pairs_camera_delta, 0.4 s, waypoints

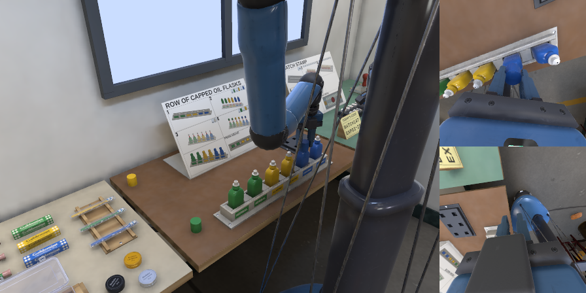R 566 -73 1248, 2 87 49, 69 34 -64, 19. L 306 -12 1183, 3 87 49, 98 -11 15, 32. Base. Camera 710, -2 -87 -49

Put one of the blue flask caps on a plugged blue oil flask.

R: position x=+0 y=+0 z=+0 | L: position x=+0 y=+3 z=+2 rotation rx=+0.9 ry=+26.3 rz=+15.1 grip=-9 | base forward=+0 left=+0 turn_left=+0.0
